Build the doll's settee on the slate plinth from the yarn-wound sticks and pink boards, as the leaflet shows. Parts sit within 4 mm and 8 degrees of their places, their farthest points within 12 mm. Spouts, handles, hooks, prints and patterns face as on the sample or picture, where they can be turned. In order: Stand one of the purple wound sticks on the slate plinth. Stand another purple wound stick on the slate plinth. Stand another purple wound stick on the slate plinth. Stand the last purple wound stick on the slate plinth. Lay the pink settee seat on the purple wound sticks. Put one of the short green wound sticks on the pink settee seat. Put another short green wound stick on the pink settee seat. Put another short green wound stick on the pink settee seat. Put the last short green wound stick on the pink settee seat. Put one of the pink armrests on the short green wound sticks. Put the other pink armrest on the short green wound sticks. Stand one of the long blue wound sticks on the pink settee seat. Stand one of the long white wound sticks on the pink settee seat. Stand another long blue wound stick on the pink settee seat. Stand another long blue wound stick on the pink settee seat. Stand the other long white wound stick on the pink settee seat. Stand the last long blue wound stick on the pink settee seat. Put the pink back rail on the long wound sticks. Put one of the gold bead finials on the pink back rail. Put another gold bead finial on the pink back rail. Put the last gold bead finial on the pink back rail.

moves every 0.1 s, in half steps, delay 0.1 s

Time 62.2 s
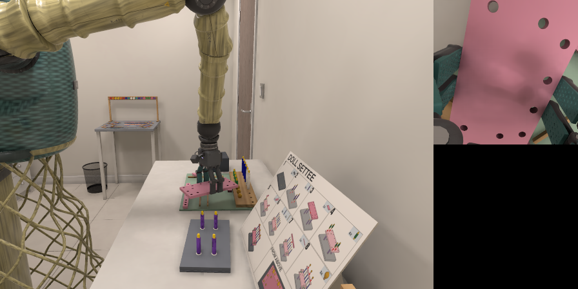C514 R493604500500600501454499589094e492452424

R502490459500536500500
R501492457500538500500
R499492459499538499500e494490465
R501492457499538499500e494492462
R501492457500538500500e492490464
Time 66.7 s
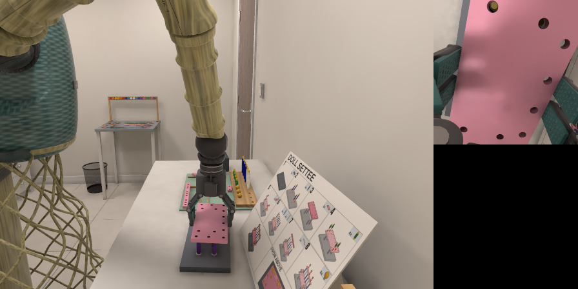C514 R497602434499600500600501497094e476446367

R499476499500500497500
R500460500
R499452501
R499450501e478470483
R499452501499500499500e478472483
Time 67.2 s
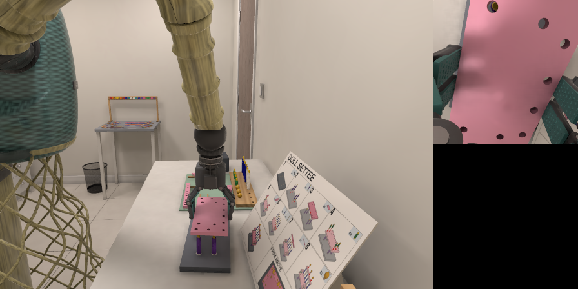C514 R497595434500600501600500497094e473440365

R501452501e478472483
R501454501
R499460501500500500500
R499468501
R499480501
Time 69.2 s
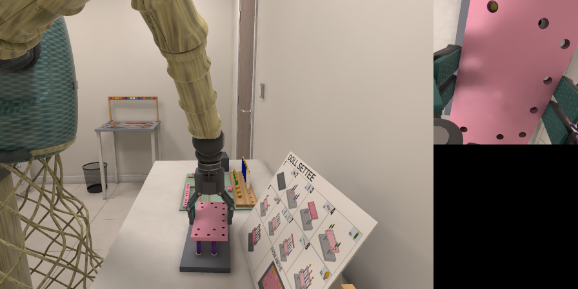C514 R496600434502600500600498496094e471454355

R500502500
R501506499e500510497
R501508501e500514494
R500506500e498512493
R499504501e500508497
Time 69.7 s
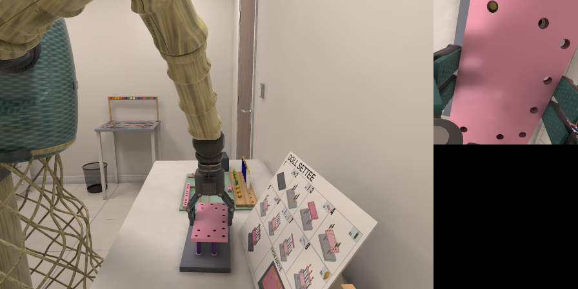C514 R497601434502600500600498497094e471456355

R499504501e500508497
R500504500e498510496
R500506500e500508497
Re500508497
hold
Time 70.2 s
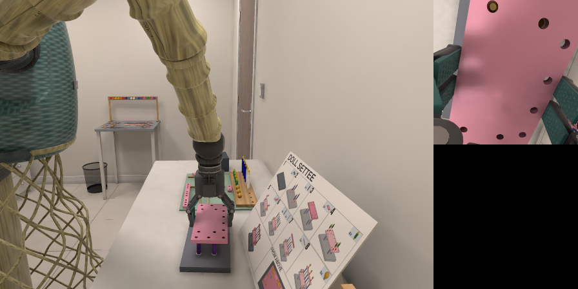C514 R496602434502600500600498497094e471458354

hold
hold
hold
R499504501
R500506500
R500508500e500510497
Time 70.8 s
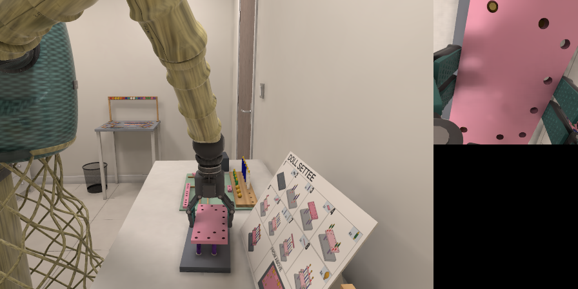C514 R496603434502600500600498497094e471459354

R500508500e500514497
R500508500e500512497
R500506500e498512496
R499506501
R499508501
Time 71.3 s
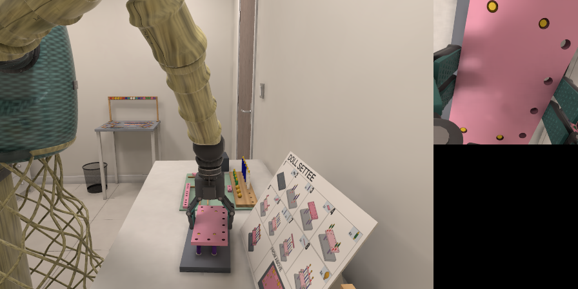C514 R497604434502600500600498497094e471461353

hold
hold
R500504500500500500511
R500500500
hold
hold
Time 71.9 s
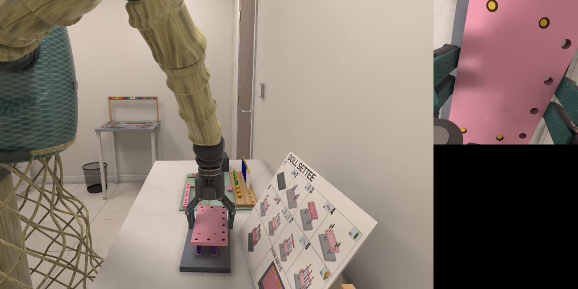C514 R497604434502600500600498497104e471461353

hold
R500482503
R502466507500498500500
R506460527500490500500e502480507
R511466550500480500500e519482530
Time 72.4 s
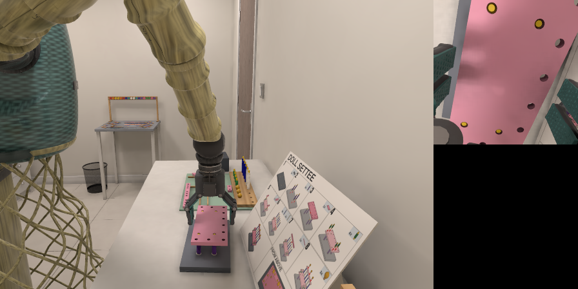C514 R497601435502600500600498497105e470459352

R521474575500470500500e537482560
R526484591499464501460e548486581
R525488598499462501460e548492584
R525488598500462500460e544498583
R525488598501464499460e540496584
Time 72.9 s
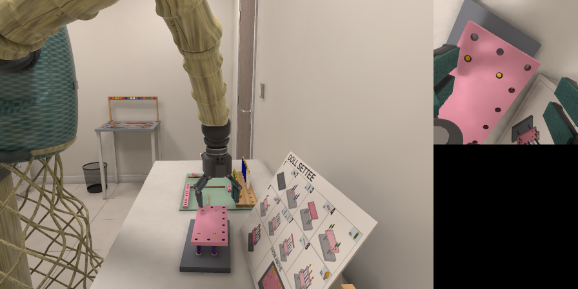C514 R502594454501600500597499524091e479455368

R525488598500464500460e537500584
R525490598500462500468e532504580
R526490596500462500500e528506576
R526488596500464500500e525508577
R526488596500464500500e524512578
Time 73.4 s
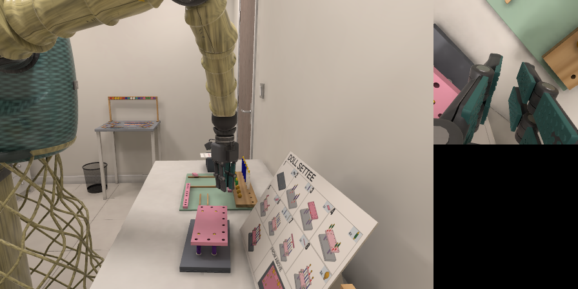C514 R508591481501600501583499556020e488455391

R526490596500462500500
R525490598501462501500
R525490598500462500500e515518576
R526488596501464499500e512520573
R526488596501464499500e511524574
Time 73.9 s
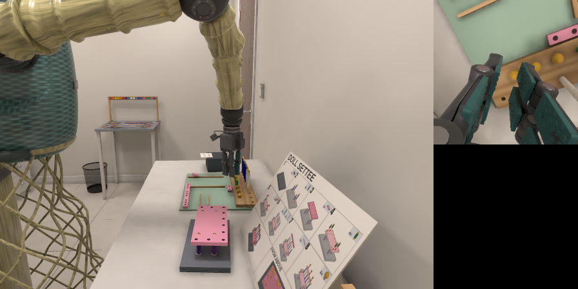C514 R514589507499600500558500581020e493459413

R526490596500464500500e508524577
R523494591500466500500e505522575
R518500581500468500500e503528565
R514508556501476499500
R509516529501486499500
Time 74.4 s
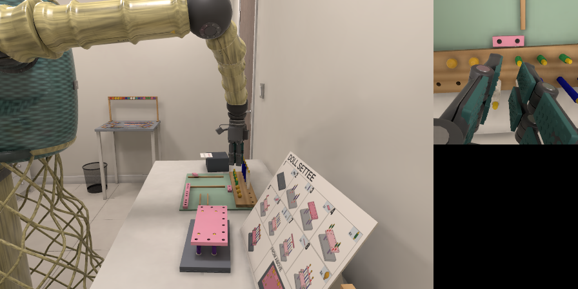C514 R520587532498600500529500596020e495466432

R505512510
hold
hold
hold
R499512499
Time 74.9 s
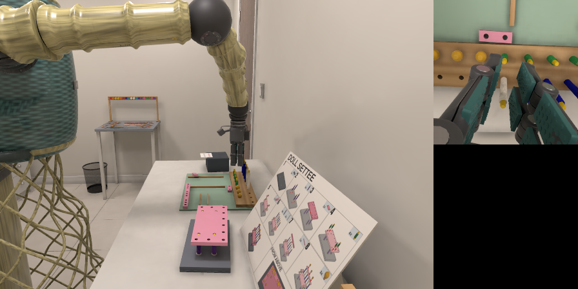C514 R521589536499600501523499597020e495468436

R499528499
R499548499
R499562499e502542510
R500568500e502552513
R500564500e501546514
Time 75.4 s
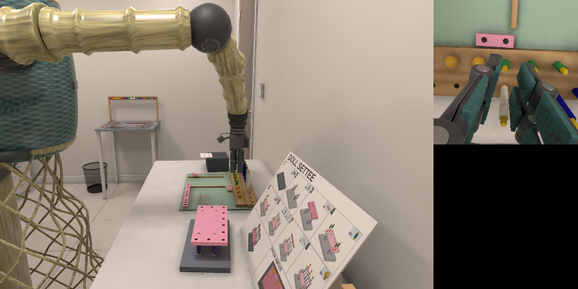C514 R521598536499600501523500597020e495474438

R500548500
R499532501
R500520500
R499516499
hold
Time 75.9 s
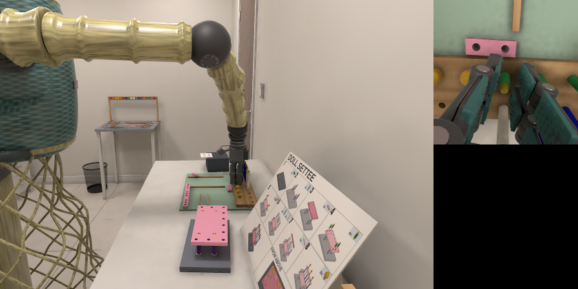C514 R521610536499600501523499597020e495482441

R500502500
hold
R500500500500500500486
hold
hold
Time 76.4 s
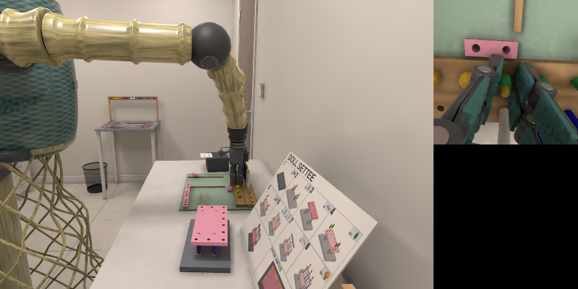C514 R521612535499600501523499597011e495483441

hold
hold
R499498501500500500497
hold
hold
R500500500
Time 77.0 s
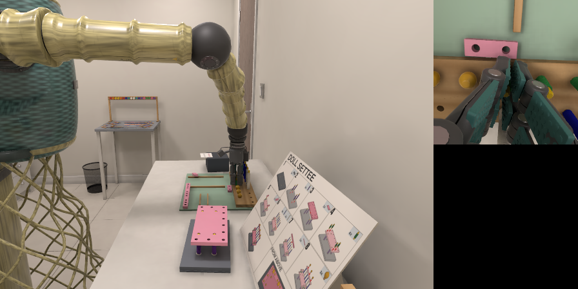C514 R521612536499600501523499597004e495483442

R500490500
R500474500
R498458490500496500500e502472480
R493448472500486500500e502462462
R487450448499476501500e501458442
R481462426499468501500e501464428
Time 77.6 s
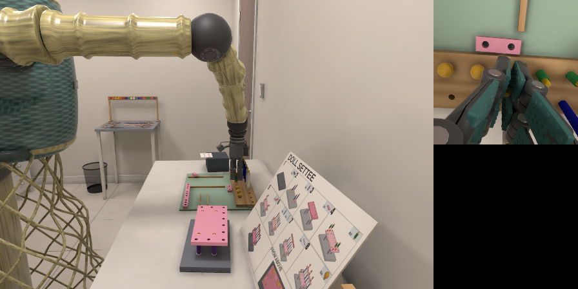C514 R521604533499600501519499598004e495476437

R480474412500464500500e499472415
R478484408500462500500e494472411
R477488406499462501500e491478414
R477490406499462501500e489480417
R480490406499462501500e484478413
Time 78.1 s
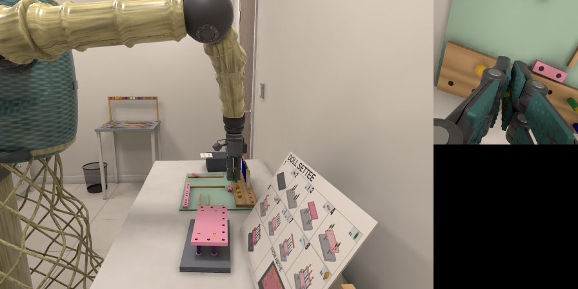C514 R516597510500600501486499599004e495468415

R477490406499462501500e481484413
R477488406499462501500e479484416
R478490408499462501500e476482419
R478490408499462501500e472482418
R478488408499462499500e467486414
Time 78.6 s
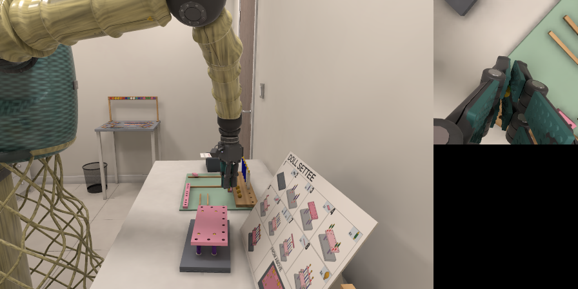C514 R511594485499600500452499588004e490463391

R478488408500462500500e463486413
R478490408499462501500e460488413
R475490408499464501500e458490419
R478490408499464501500e453488420
R478488408499462501500e449492419
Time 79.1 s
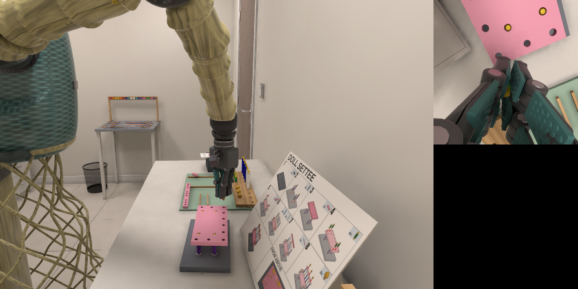C514 R505591459500600501424499565004e479459368

R478488408497462500500e445494418
R477490409499462499500e441496419
R477490409500462500500e435500420
R478490408499462501500e429502417
R478492408499464501500e428506424
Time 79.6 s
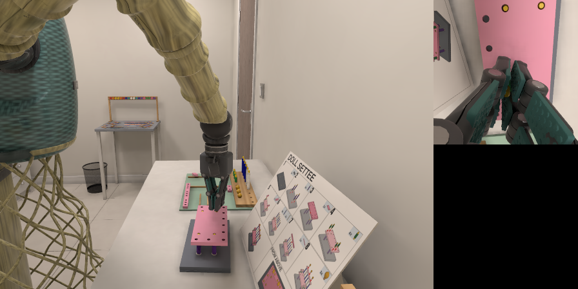C514 R500588434500600501406500535004e464458344

R480500415499464501500e433512434
R483514426499468501500e445518448
R487526448497476500500
R493532475499486499500
R497526494
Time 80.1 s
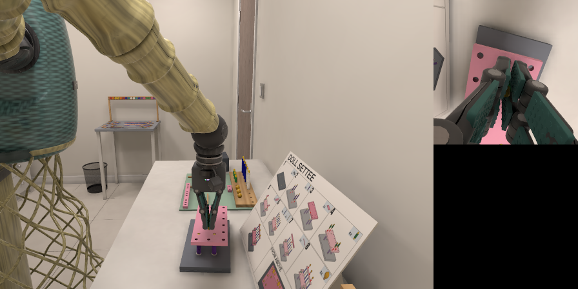C514 R496590413499600500400499505004e448462328

hold
R501500501
R500498500500500500500
hold
hold
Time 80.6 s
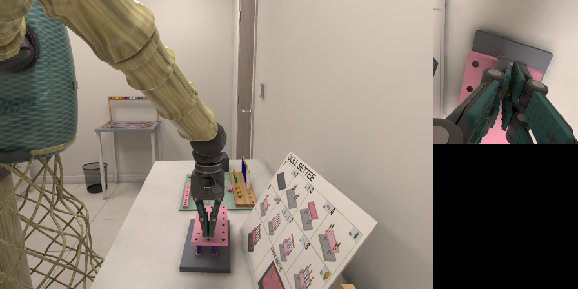C514 R495594412500600500400500503004e449462328

R500502503
R499504501
R500506500
R500508500
R499508501
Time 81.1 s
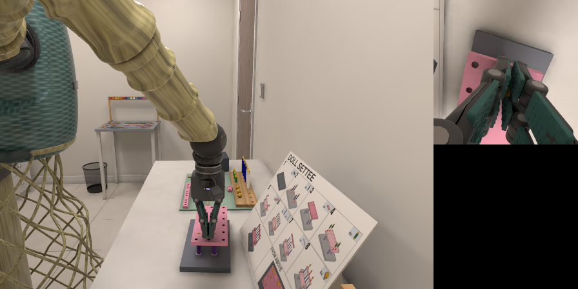C514 R496595412500600500400500503004e449463329

R499508501
R499506501
R499506501
R499506501
hold
